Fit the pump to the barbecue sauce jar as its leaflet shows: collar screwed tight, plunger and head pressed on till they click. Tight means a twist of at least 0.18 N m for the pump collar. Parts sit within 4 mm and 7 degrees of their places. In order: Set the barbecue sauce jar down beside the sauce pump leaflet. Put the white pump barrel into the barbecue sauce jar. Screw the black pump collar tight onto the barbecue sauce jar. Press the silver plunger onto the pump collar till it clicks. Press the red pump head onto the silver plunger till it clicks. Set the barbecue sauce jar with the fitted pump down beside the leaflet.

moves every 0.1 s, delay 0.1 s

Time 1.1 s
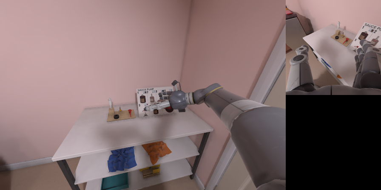C523 R519566379424539552558505582152t500408676i530590678m500590678r470590678e534533252

hold
Ri500503499r500503499
Ri500513494r500513494
Ri500521490r500521490
Ri500528482r500528482
Ri500521485r500521485
Ri500512490r500512490
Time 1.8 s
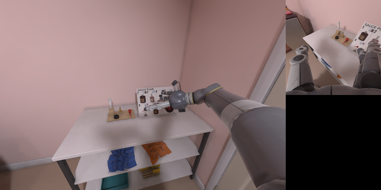C523 R519566379424539552558505582152t500407676i530615665m500590678r470615665e534533252

hold
Ri500508494r500508494
Ri500507494r500507494
R500499500i500505496r500505496
R500497500i500503497r500503497e500497500
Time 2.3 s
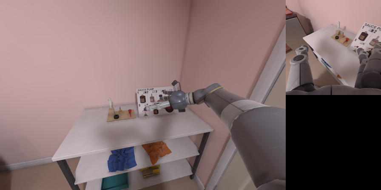C523 R519566379424539552558505582152t500407676i530624658m500590678r470624658e534533252

R500493500i500501499r500501499e500493500
R500490500e500489500
R500487500e500486500
R500484500e500483500
R500481500e500481500
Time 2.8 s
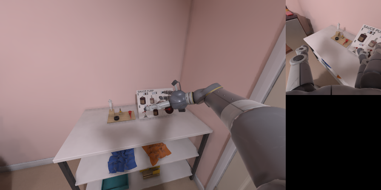C523 R519566379424539552558505582152t500407676i530625657m500590678r470625657e534533252

R500478500e500480500
R500475500e500480500
R500476500e500480500
R500478500e500480500
R500480500e500480500
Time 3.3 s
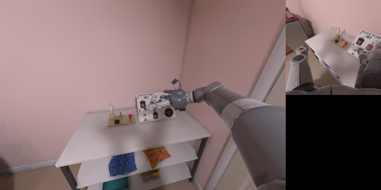C523 R519564379424539552558505582152t500407676i530625657m500590678r470625657e534533252

R500481500e500480500
R500481500e500480500
R500480500e500480500
R500479500e500480500
R500480500e500480500
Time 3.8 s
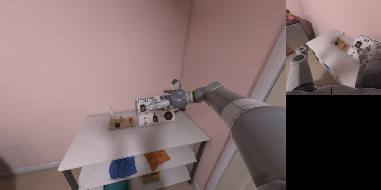C523 R519564379424539552558505582152t500407676i530625657m500590678r470625657e534533252

R500480500e500480500
R500480500e500480500
R500481500e500480500
R500480500e500480500
R500479500e500480500
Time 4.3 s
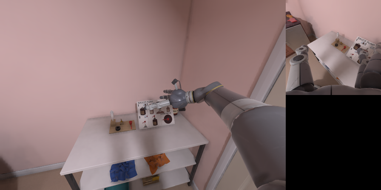C523 R519565379424539552558505582152t500407676i530625657m500590678r470625657e534533252

R500480500e500480500
R500481500e500480500
R500479500e500480500
R501479500e500480500
R501481500e500480500
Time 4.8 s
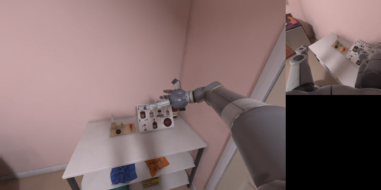C523 R519564379424539552558505582152t500407676i530625657m500590678r470625657e534533252

R500482500e500480500
R500480500e500480500
R500479500e500480500
R500479500e500480500
R500481500e500480500
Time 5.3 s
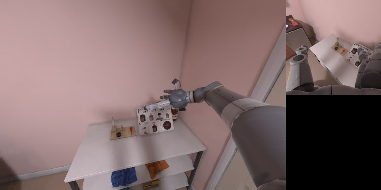C523 R519564379424539552558505582152t500407676i530625657m500590678r470625657e534533252

R500481500e500480500
R500480500e500480500
R500480500e500480500
R500479500e500480500
R500480500e500480500
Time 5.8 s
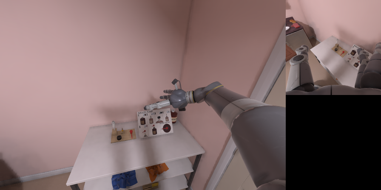C523 R519564379424539552558505582152t500407676i530625657m500590678r470625657e534533252

R500481500e500480500
R500480500e500480500
R500480500e500480500
R500480500e500480500
R500480500e500480500
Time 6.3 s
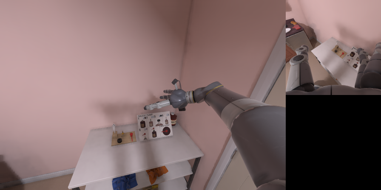C523 R519565379424539552558505582152t500407676i530625657m500590678r470625657e534533252

R500481500e500480500
R500485500e500480500
R500488500e500483500
R500491500e500489500
R500495499e500495500
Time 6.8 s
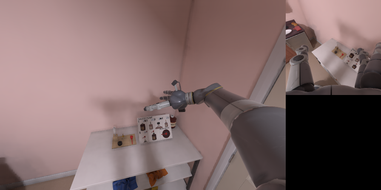C523 R519566379424539552558505582152t500407676i530625657m500590678r470625657e534533252

hold
R500499500
hold
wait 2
B500500497
B500500489
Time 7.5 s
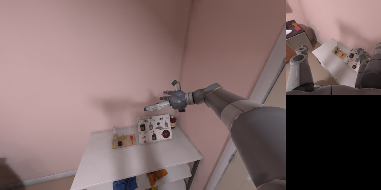C523 R519566379424539552558505582152t500407676i530625657m500590678r470625657e534533252

B500500478
B500500467
R502499500 B500500457
B500500448
R501500500 B500500440
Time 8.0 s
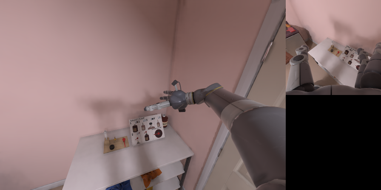C523 R519566379424539552558505582152t500407676i530625657m500590678r470625657e535533252

B500500434
R501500500 B500500429
B500500425
B500500424
B500500424
